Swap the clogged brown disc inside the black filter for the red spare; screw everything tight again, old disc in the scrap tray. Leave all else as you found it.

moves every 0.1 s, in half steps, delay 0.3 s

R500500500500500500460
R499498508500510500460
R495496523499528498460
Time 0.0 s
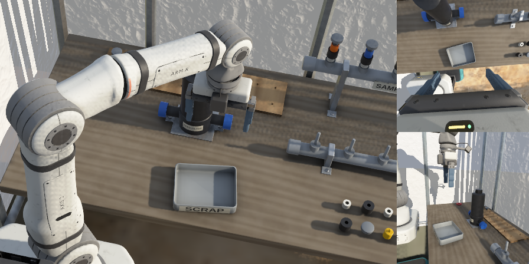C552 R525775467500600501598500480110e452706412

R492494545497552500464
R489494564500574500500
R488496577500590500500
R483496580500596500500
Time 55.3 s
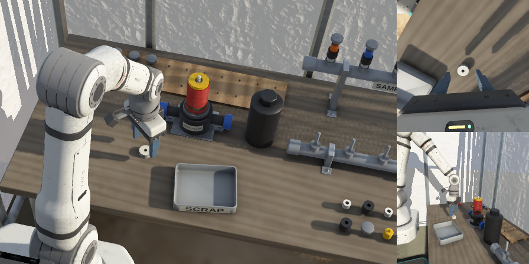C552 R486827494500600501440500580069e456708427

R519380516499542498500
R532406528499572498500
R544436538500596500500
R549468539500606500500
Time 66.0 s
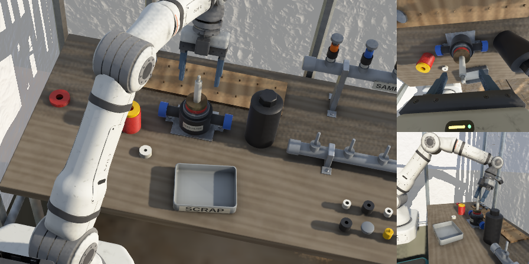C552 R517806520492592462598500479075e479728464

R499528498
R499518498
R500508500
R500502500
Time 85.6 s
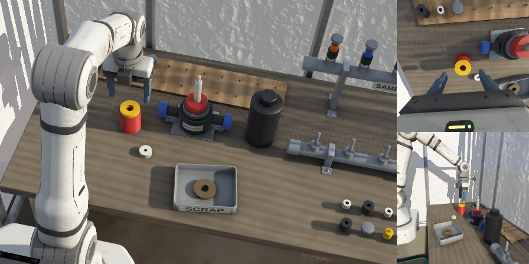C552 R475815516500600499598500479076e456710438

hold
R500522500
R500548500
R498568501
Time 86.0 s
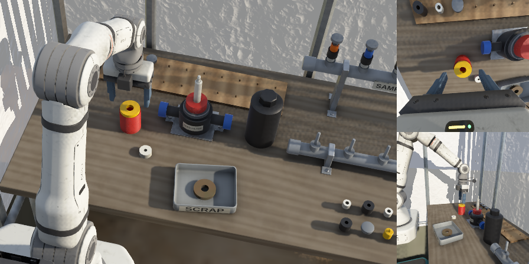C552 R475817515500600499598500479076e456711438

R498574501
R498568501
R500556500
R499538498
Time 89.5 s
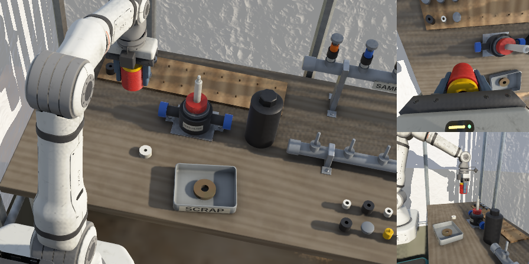C552 R481793516500600500598500480053e455709431

R609494511
R600500510
R579506508
R558512506500500500500
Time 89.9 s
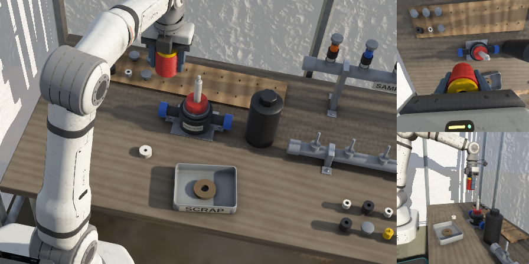C552 R503787519500600500598500480053e463711437

R531518502
R514524500
R503516500
hold
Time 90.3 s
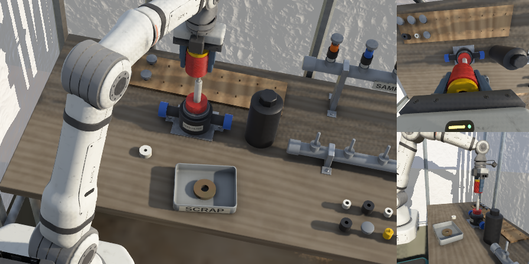C552 R517789520500600500598500480053e469714442

hold
hold
R500512497
R500524497
R502530499
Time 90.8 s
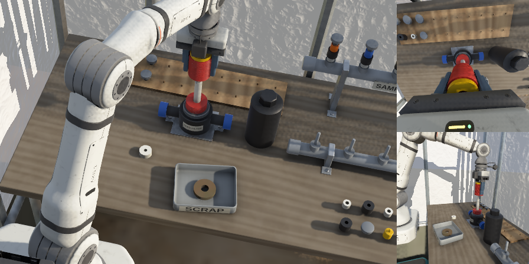C552 R517792520500600500598500480053e469714442

R500532500
R499540498
R499548498
R500554500
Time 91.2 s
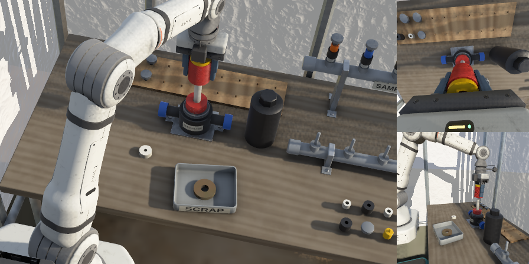C552 R517797520500600500598500480053e470714444

R500554500
R500546500
R499538498
R499526498
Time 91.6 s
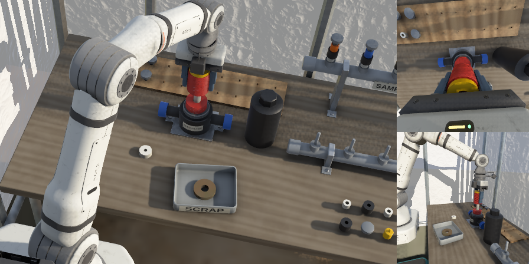C552 R517808520500600500598500480053e472716446

R500516500
R500506500
R500502500
hold
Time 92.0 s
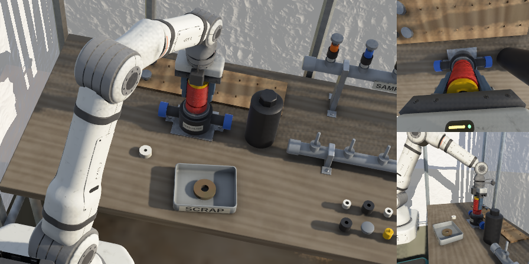C552 R517815520500600500598500480053e473717448

hold
R500502500498500501522
hold
hold
hold
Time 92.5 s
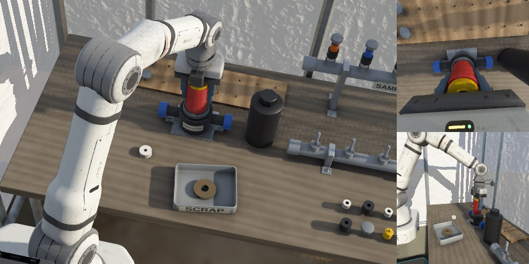C552 R517816520500600500598500480053e473717448

hold
hold
hold
hold
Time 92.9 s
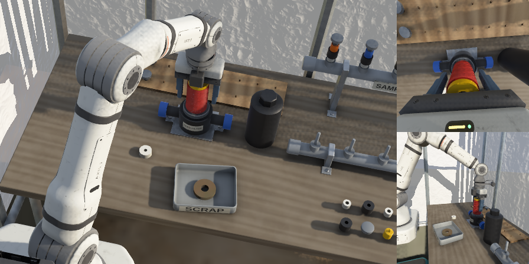C552 R517816520500600500598500480075e473717449

R500476500
R500448500
R499420498
R500404500
R499406498500498500500
R493422493500492500500
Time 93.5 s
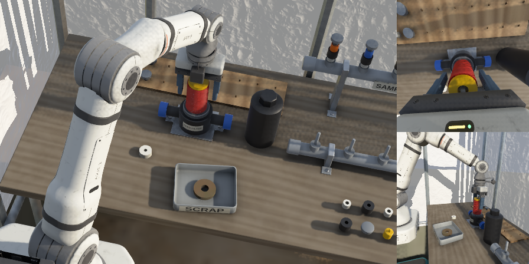C552 R517809520500600500598500480075e471716446

R476446480500474500500
R459468466500454500500
R437484449500434500500
R424496438498418501500
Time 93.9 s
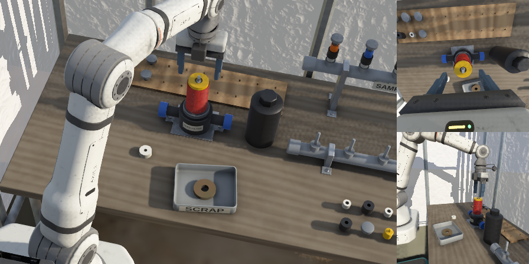C552 R516790519500600500599500485075e467713440

R419506435498410501500
R422516438498406501500
R435532446500404500500
R448548458498404501500
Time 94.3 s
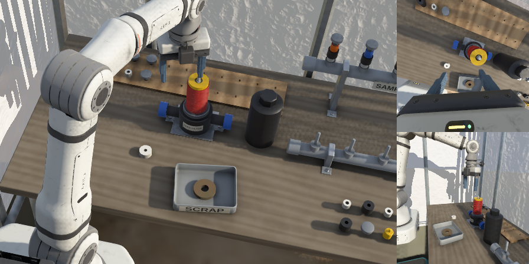C552 R502788507500600500593500536075e457708426

R464568469498404501500
R476584480500402503500
R487602489500400503500
R496614498498400501500
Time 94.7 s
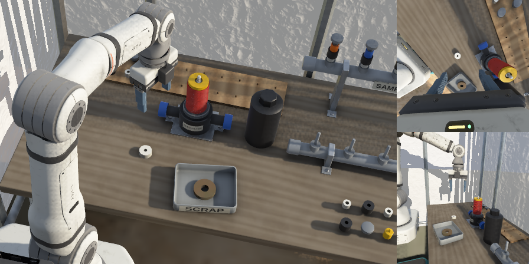C552 R489796496501600500546500589075e452706417

R498608501500408500500
R500592500500422500500
R499566498500444500500
R500542500500464500500
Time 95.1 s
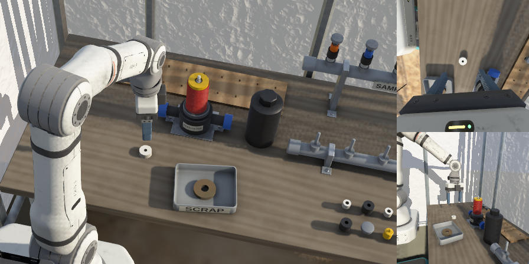C552 R487819495500600499475501597075e456708426

R500518500501482502500
hold
hold
R499500498
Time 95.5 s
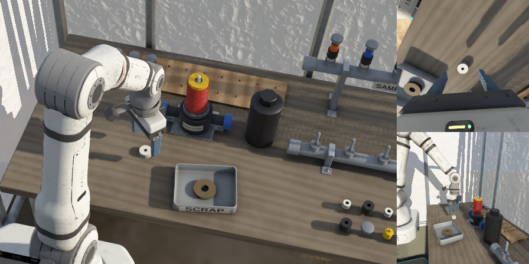C552 R486832495500600500441500581075e459709433

R499502498500500500476
R500514500
R500526500
R498532501
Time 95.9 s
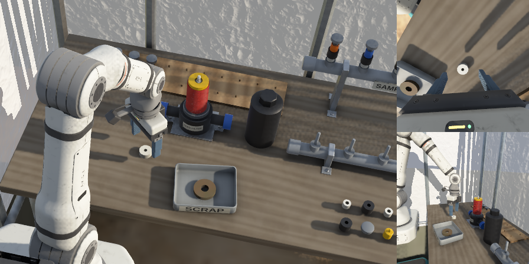C552 R486832494500600500441500580075e459709433

R497528500
R499520498
R502514499
R500508500
